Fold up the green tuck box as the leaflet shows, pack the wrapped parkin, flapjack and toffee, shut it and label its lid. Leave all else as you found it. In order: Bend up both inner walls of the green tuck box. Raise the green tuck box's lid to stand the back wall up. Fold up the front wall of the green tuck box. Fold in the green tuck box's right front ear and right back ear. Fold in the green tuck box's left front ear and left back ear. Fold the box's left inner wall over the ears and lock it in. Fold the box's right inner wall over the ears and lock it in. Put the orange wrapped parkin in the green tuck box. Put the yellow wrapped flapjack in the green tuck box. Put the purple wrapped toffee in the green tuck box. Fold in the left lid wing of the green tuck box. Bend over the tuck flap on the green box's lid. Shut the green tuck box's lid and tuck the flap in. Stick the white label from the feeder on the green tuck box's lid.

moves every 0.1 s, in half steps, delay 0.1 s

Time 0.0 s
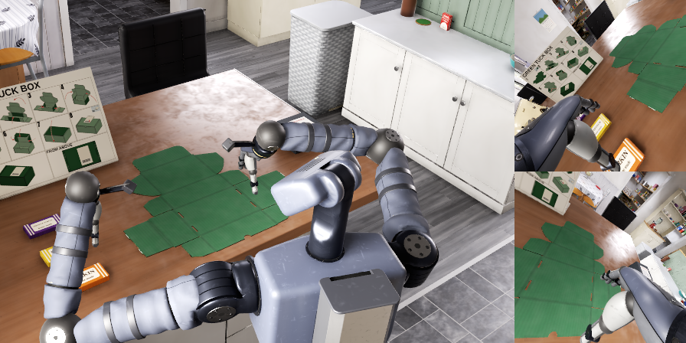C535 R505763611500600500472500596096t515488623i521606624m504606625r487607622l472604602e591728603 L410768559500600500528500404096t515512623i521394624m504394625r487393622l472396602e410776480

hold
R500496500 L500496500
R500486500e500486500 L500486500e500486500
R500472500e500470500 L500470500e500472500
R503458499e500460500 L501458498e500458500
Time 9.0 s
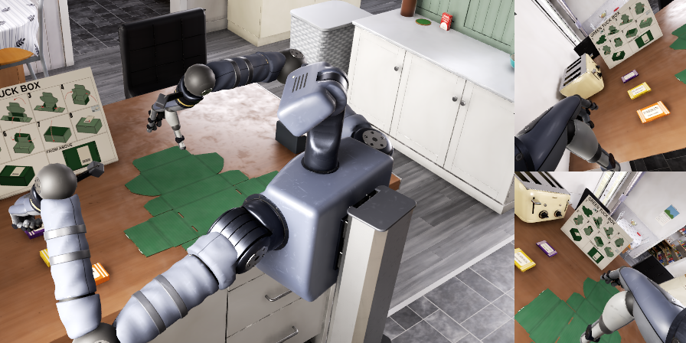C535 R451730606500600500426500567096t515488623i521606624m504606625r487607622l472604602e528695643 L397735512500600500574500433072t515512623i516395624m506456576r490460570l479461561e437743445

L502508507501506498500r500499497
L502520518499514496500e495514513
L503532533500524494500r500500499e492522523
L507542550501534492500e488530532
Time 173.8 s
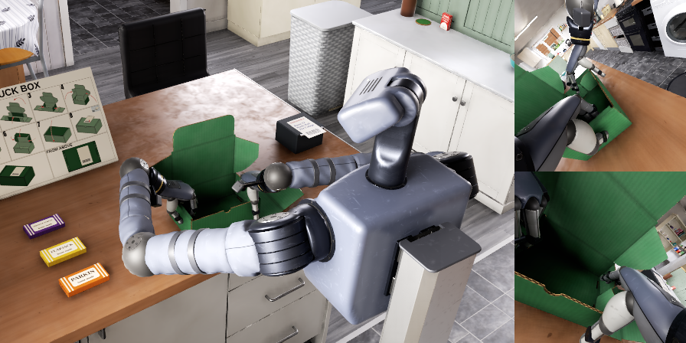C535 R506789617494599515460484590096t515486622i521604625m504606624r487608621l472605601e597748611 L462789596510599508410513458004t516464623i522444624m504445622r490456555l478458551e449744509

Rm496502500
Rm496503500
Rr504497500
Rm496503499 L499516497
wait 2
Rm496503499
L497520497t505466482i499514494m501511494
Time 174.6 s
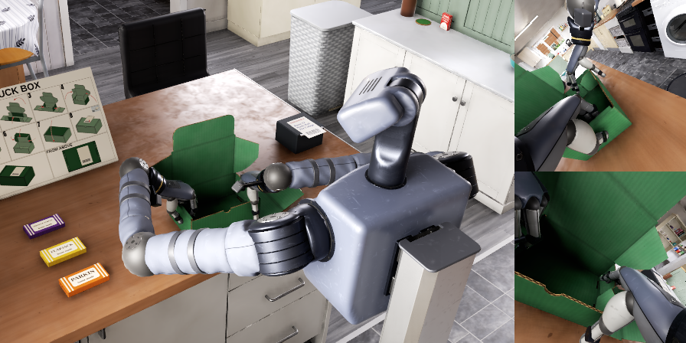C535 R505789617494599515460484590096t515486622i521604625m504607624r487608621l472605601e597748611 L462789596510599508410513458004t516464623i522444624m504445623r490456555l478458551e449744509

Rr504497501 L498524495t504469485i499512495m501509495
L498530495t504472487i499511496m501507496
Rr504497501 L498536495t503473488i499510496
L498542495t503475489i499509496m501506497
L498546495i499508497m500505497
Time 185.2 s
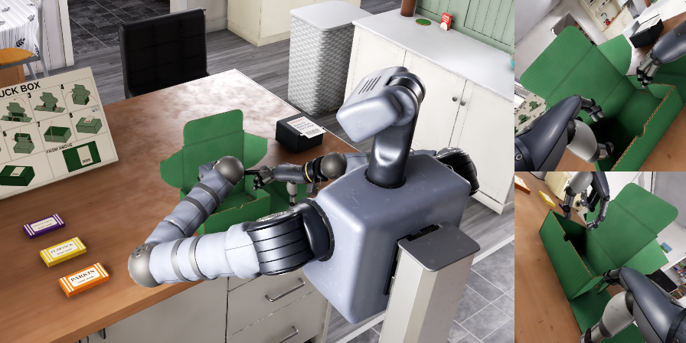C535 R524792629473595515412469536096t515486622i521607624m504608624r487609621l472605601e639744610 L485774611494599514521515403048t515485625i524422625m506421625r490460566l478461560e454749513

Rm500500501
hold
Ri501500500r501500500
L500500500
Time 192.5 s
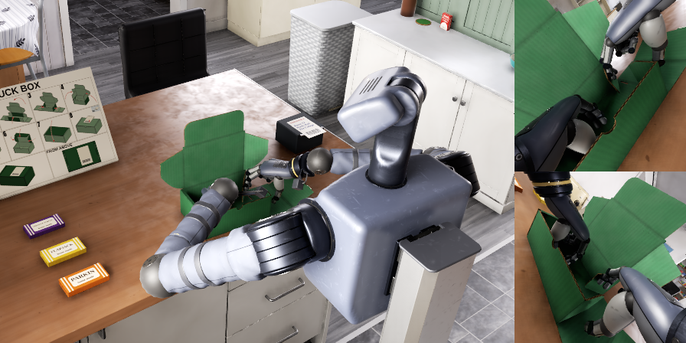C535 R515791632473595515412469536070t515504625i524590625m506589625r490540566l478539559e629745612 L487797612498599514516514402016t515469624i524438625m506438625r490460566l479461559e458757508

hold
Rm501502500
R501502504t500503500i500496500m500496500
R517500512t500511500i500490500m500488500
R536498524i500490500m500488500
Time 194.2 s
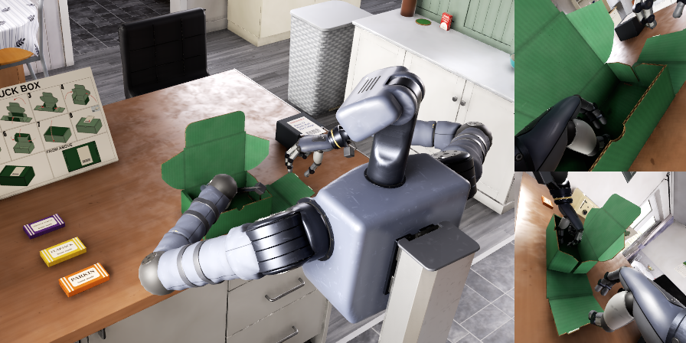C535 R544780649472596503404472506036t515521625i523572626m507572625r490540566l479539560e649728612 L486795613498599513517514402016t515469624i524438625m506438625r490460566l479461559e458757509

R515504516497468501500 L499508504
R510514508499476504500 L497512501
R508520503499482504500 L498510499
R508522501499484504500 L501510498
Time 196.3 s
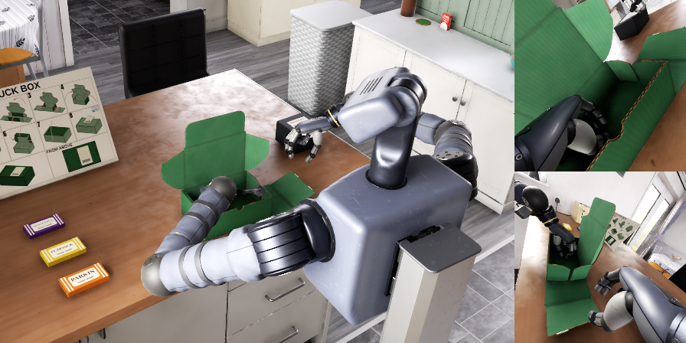C535 R542769656478593472404483520036t515521624i523572626m507572625r490540566l479539560e636724618 L486797613498599514516514402015t515468625i524438625m506438625r490460566l479461559e458757509

R461450513474544484500
R450460503478544485500 Lt503505501
R441476487486538493500
R435490474494530498500 Lt503506501
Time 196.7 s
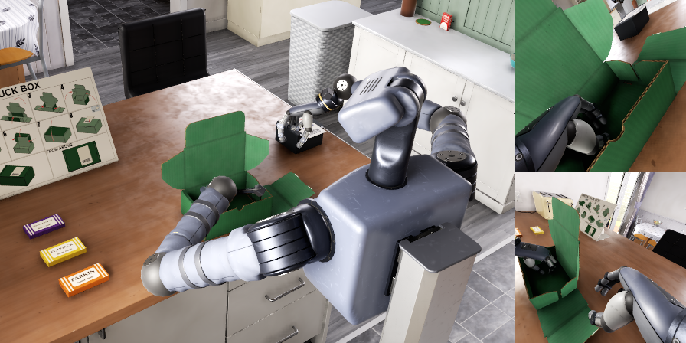C535 R533759656477590463414499551036t515521624i523572626m507572625r490540566l479539560e631717620 L486797613498599514516514402015t515468625i524438625m506438625r490460566l479461559e458757509

R438500467498520499500e478484507
R447502470498512499500e476486506
R466502483e483488505
Re493498502
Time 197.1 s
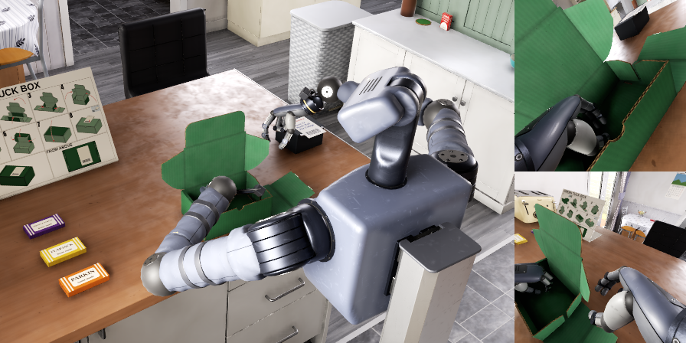C535 R521758649473590465421500562036t515521624i523572626m507572625r490540566l479539560e627714622 L486797613498599514516514402015t515468624i524438625m506438625r490460566l479461559e458757509

hold
R501504504
hold
R498504493
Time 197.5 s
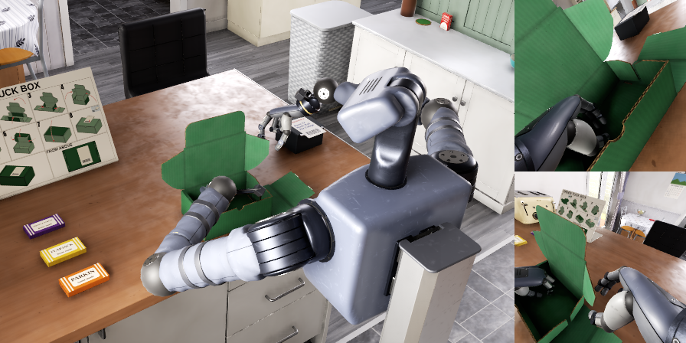C535 R520758649473590465421500562036t515521624i523572626m507572625r490540566l479539560e627714622 L486797614498599514516514402015t515468624i524438625m506438625r490460566l479461559e458757509

R499504478
R500502472 Lt502506502
R496502471
R489502471
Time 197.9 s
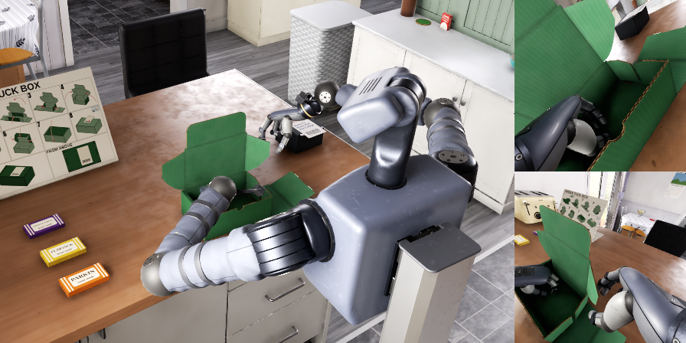C535 R521758643473590465422500562036t515521624i523572626m507572625r490540566l479539560e629714621 L486797614498599514516514402015t515468624i524438625m506438625r490460566l479461559e458757509

R486502469500502500500
R481502472500504500500i501501499
R475504474498506499500
R468502476498510499500 Lt503506501
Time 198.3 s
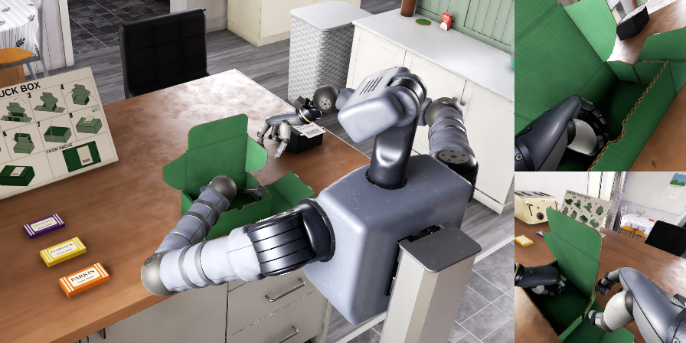C535 R518758637472590466423500564036t515521624i523572625m507572625r490540566l479539560e628713621 L486797614498599514516514402016t515469625i524438625m506438625r490460566l479461559e458757509

R465502479500512500500
R466502483500512500500i502501501e477492504
R468502488500512500500e477488504
R475502493500508500500e480496503
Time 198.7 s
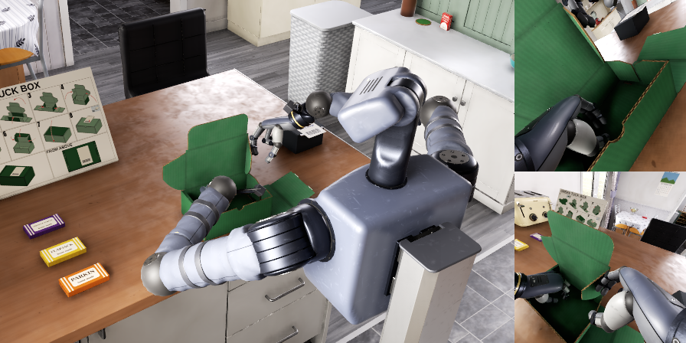C535 R512758633469590469429500571036t515521624i524572625m507572625r490540566l479539560e624712622 L486797614498599514516514402016t515469624i524438625m506438625r490460566l479461559e458757509

R485504499i501502500
hold
hold
hold
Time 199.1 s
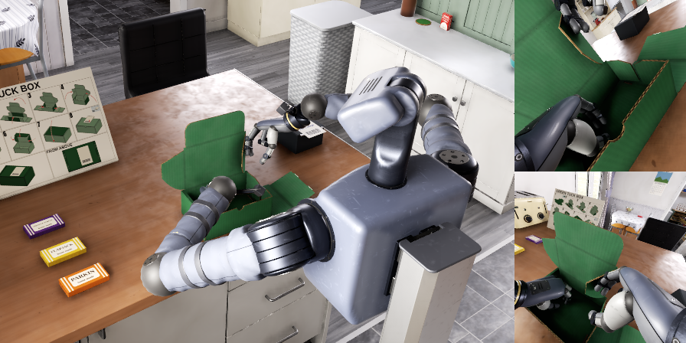C535 R510758631468590470431500573036t515521624i525572625m507572625r490540566l479539560e623712622 L486797614498599514516514402016t515469624i524438625m506438625r490460566l479461559e458757509

R518502515500490500500i500502501 Lt503506502
R538502529498482499500
R553504543498476499500
R557504548500472500500i499500500 Lt502507502
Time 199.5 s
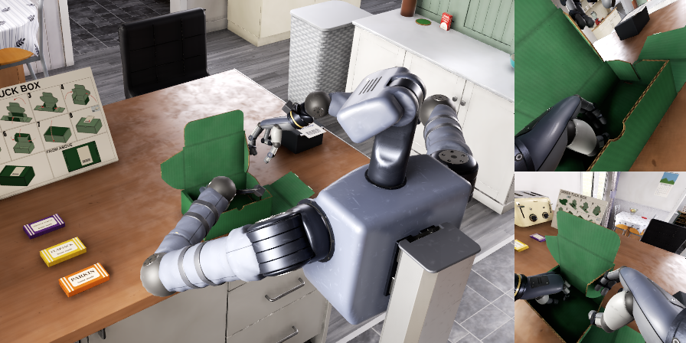C535 R516758635471590467425501566036t515521624i524573626m507572625r490540566l479539560e628713621 L486797613498599514516514402015t516468624i524438625m506438625r490460566l479461559e458757509

R568506548502468501500
R576508543504464501500i499499499
R571522534514462503500
R559536526525462507500i500499500
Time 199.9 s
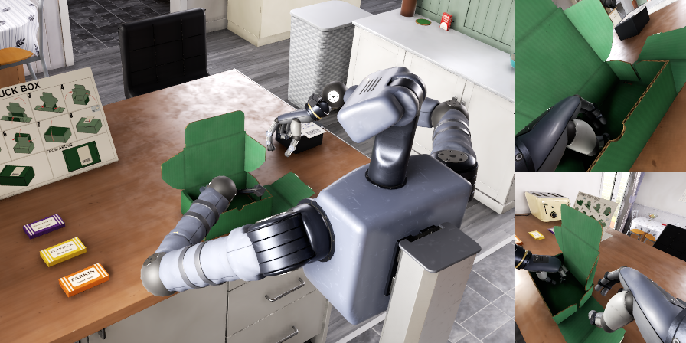C535 R531759643479590463411498546036t515521624i523573625m507572625r490540566l479539560e637717619 L486797614498599514516514402015t515468624i524438625m506438625r490460566l479461559e458757509

R546548519533464510500
R538554518538466514500e534526483
R534556517539464514500e530526483
R534556517538464514500e525528484
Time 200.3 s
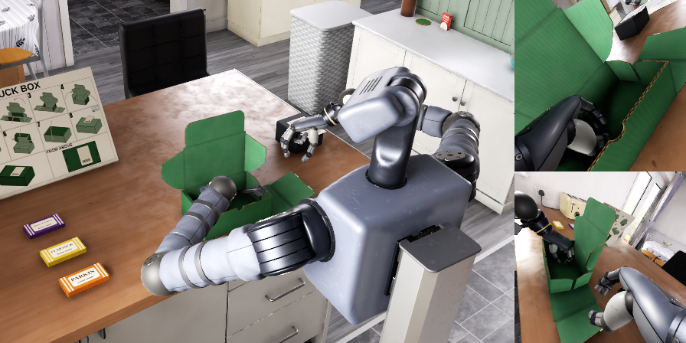C535 R541769648478596481404482519036t515521624i523572626m507572625r490540566l479539560e644723615 L486797614498599514516514402016t515469624i524438625m506438625r490460566l479461559e458757509

R532558516531462514500
R529560513524458515500
R526564511512454515500
R520562509502452511500
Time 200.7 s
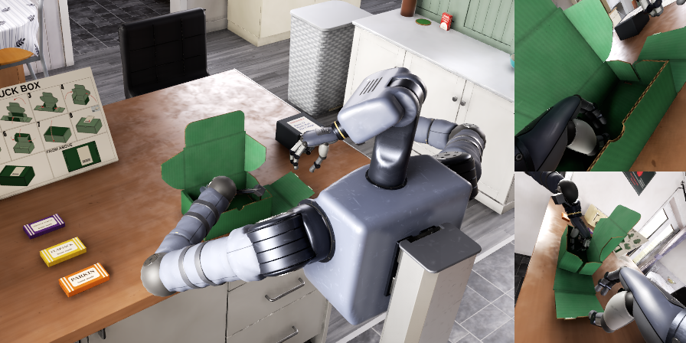C535 R548781650471595494406470486036t515521624i524572626m507572625r490540566l479539560e644732613 L486797614498599514516514402015t515468624i524438625m506438625r490460566l479461559e458757509

R511540506499468508500 Lt502508501
hold
R499502504
hold
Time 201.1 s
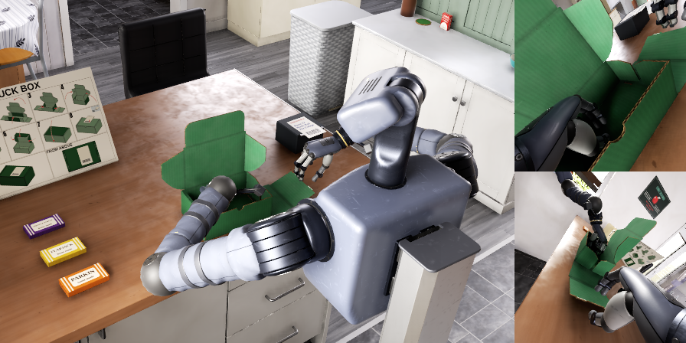C535 R550788651468594488412465469036t515521624i524572626m507572625r490540566l479539560e640735613 L486797614498599514516514402016t515469624i524438625m506438625r490460566l479461559e458757509

R497504503 Lt502507502
R495516502499498502500
R494528500499496504500
R492534497499496504500
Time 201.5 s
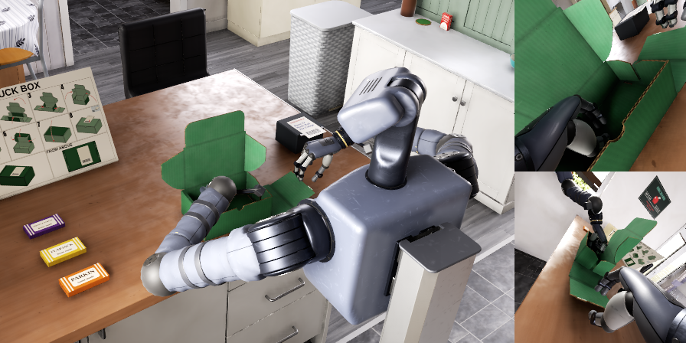C535 R550789650467594487412465468036t515521624i524572626m507572625r490540566l479539560e638737613 L486797614498599514516514402016t515469624i524438625m506438625r490460566l479461559e458757509

R491532497499496504500
R485524495
R481512493
R477502492500498500500 Lt502507502
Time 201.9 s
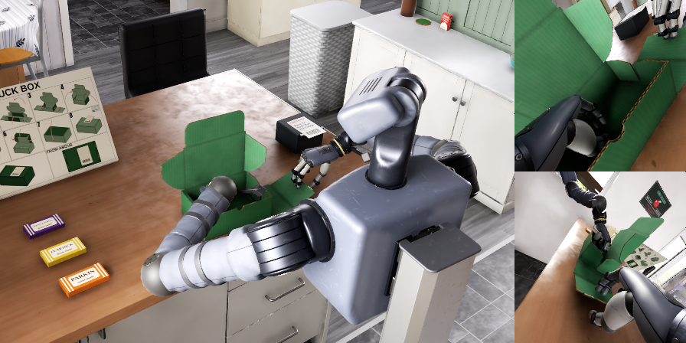C535 R548795649465593486414463466036t515521624i524572626m507572625r490540566l479539560e636740612 L486797614498599514516514402016t515469624i524438625m506438625r490460566l479461559e458757509

R478494490500494500500
R480484491500490500500e486488510
R479478492499490497500
R477474492499494496500 Lt502507502
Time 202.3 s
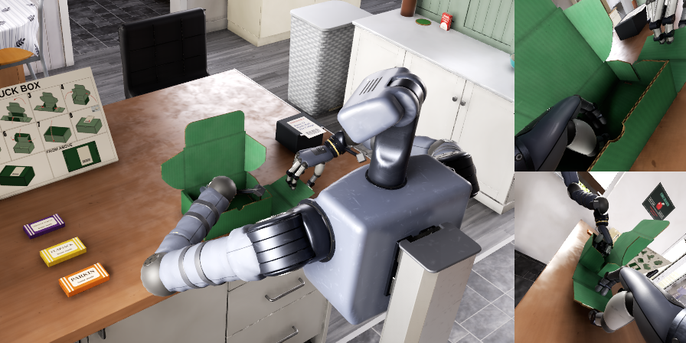C535 R544792646466593485415463462036t515521624i524572626m507572625r490540566l479539560e633738614 L486797614498599514516514402016t515469624i524438625m506438625r490460566l479461559e458757509

R476476489502496494500
R485484495 Lt502506502
R494496500501500498500
R499502504
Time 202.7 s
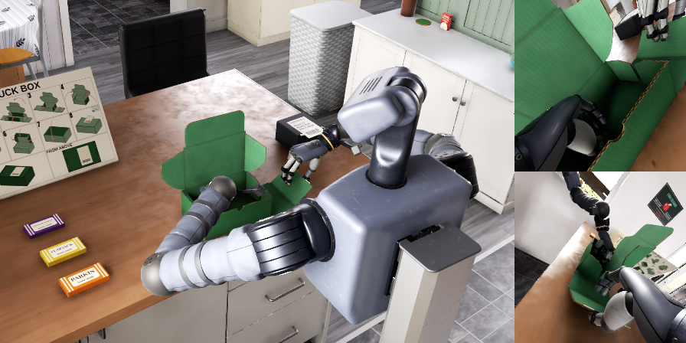C535 R540788644469594485415466459036t515521624i524572626m507572625r490540566l479539560e633736615 L486797614498599514516514402015t515468624i524438625m506438625r490460566l479461559e458757509

hold
Ri500495500m500496500
R495500502501500498500i500494500m500495500
R489498500502498494500i500494500m500495500
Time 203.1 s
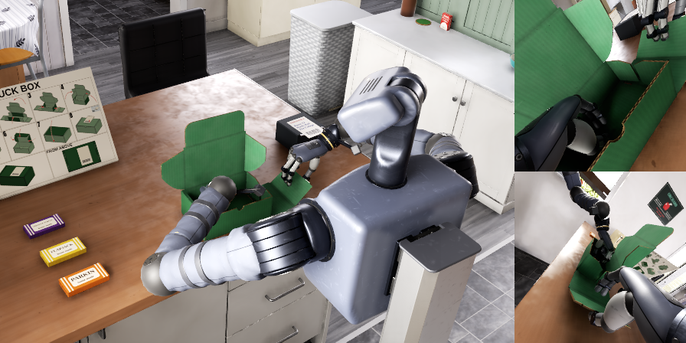C535 R540787644470594485415466459033t515521624i524568626m506569625r490540566l479539560e633736615 L486797614498599514516514402015t515468625i524438625m506438625r490460566l479461559e458757509

R487496500503498492500i500494500m500495500
R487496500503498492500i500494500m500495500
R489496500502498494500i500494500m500495500
R487496500502498494500i500494500m500495500 Lt502507501
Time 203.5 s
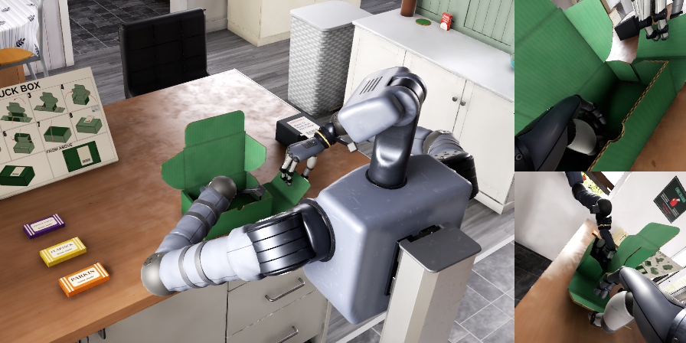C535 R538786643475596487414471457027t515520624i524561626m506563625r490540566l479539560e631734616 L486797614498599514516514402015t515468625i524438625m506438625r490460566l479461559e458757509

R489498500503498492500i500494500m500495500
R489498500502498494500i500494500m500495500
R491498501501498496500i500493500m500495500
Rm500495500
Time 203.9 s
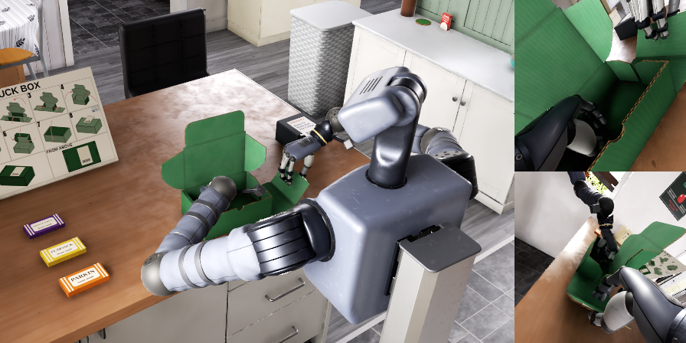C535 R537785642479597488414476455020t515520624i524554626m506557625r490540566l479539560e629733617 L486797614498599514516514402016t515469624i524438625m506438625r490460566l479461559e458757509

Ri500496499m500495500
R497504503t500504500i500496499m500499500
Rt500509499i499496499m500499499r500500499l500500499 Lt503507502
Rt501515497i498494498m499497497r500500497l500500497
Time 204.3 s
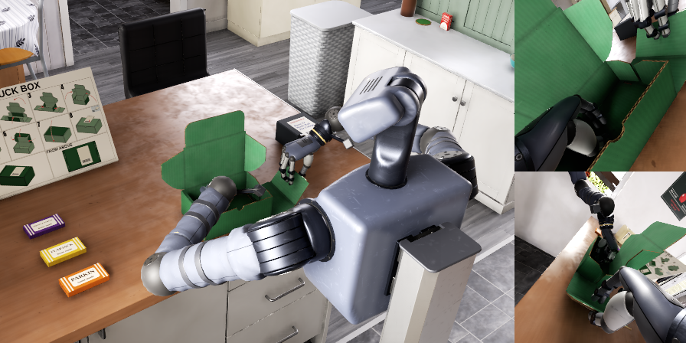C535 R537785642479597489414476455014t515523624i524549625m506553625r490540566l479539559e629733617 L486797614498599514516514402016t515469624i524438625m506438625r490460566l479461559e458757509

Rt501519496i498492497m499494496l501500497
Rt501514496i498494497r500500497
Rt501513497i498493497m500494499r500500497l501501498
Rl500500498
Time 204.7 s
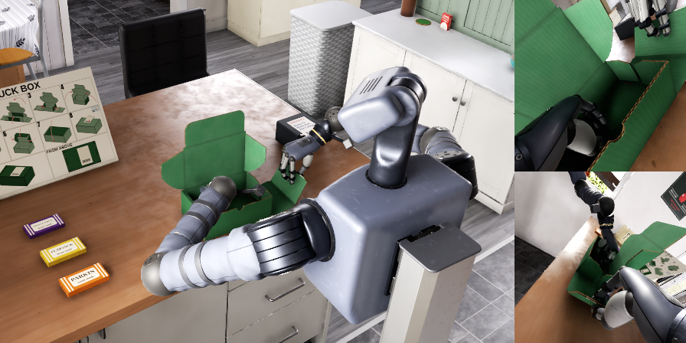C535 R537785642479597488414476455000t515532623i523546624m506548622r490540562l479540556e629733617 L486797614498599514516514402016t515469624i524438625m506438625r490460566l479461559e458757509

Ri498492496m500496499r500500497l500500498 Lt503506502
Rt501514496m499495498r500500497l500500498
Rt501515496i497493497l500501498
R497504501r500501497l500501498
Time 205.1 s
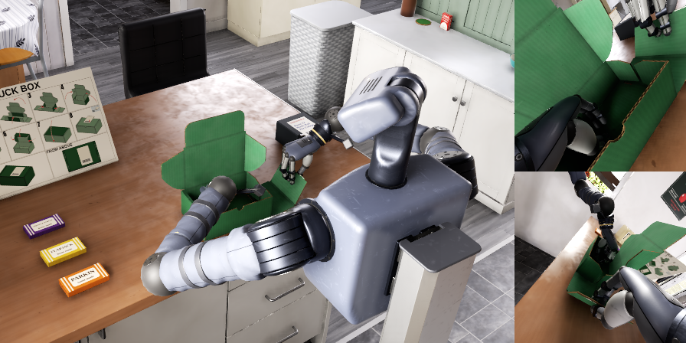C535 R537785642479597489414476455000t515532623i524545624m505546623r490540559l479540553e629733617 L486797614498599514516514402015t515468625i524438625m506438625r490460566l479461559e458757509

Rt502515496m500495498l500501498
R497504503
Rr499501499l500501499 Lt503507501
hold
